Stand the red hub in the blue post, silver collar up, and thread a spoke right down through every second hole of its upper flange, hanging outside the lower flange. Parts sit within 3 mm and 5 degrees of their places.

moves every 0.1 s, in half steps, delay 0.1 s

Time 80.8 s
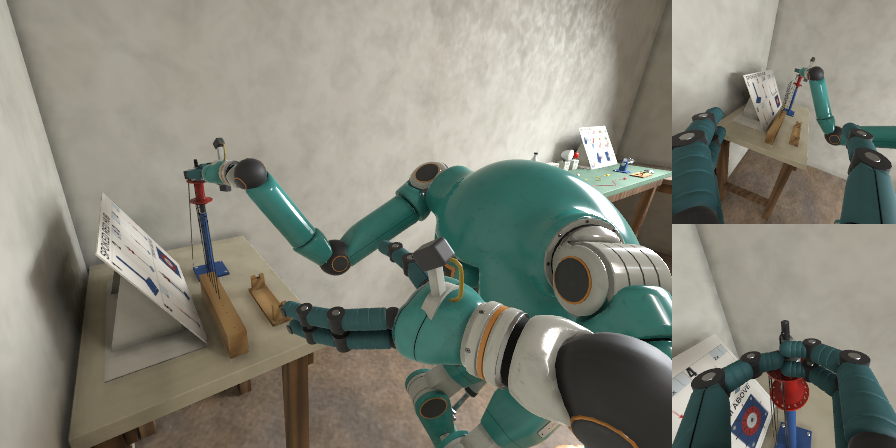C522 R411549468424513564564501577000t500491629i512504630m488504631e503597441 L506547330432511572569478569126t500575645i512426647m488426647e593599280

Rt500498500i500502500m500502500
R500498498t500497500i500503500m500503500
R508500492500498500500t500495500i500506500m500506500
R519502481t500494500i500509500m500510500
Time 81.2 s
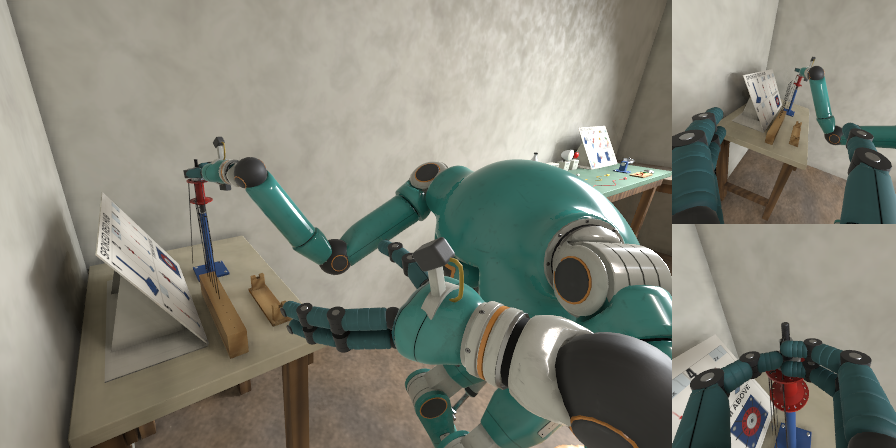C522 R411549468424513564564501576000t500489629i512505630m488505631e503597441 L506547330432511572569478569126t500575645i512426647m488426647e593599280

R534506464502496502500t500496500
R547506446502492502500
R557510433504486502500
R564512423504484504500
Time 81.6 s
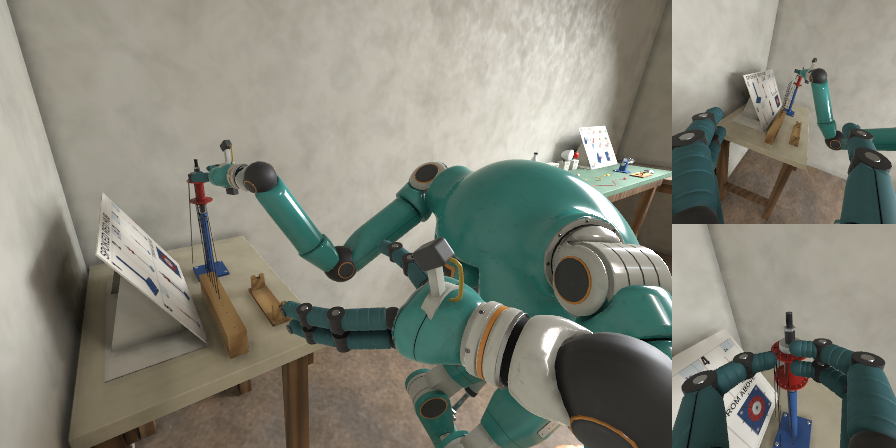C522 R418550461421512561561501579012t500484629i512514630m488514631e508601437 L506547330432511572569478569126t500575645i512426647m488426647e593599280

R568516419504484504500e553542474
R568514415504484504500e553538476
R568514417504484504500e555534477
R564518417504484504500e557532477
